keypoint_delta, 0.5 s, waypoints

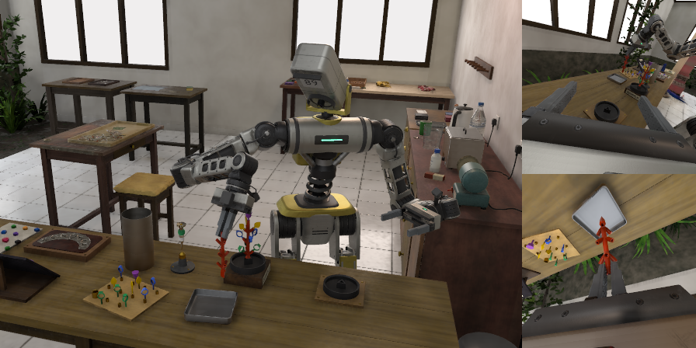R -96 616 1256, -28 84 -47, 86 1 -51, 9. L 433 632 1372, -90 9 -43, -43 0 90, 110. Base. Camera 1649, 1 33 94, 100 -2 0

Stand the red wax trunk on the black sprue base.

R680504533532498477529498492 L500500500 B500500500
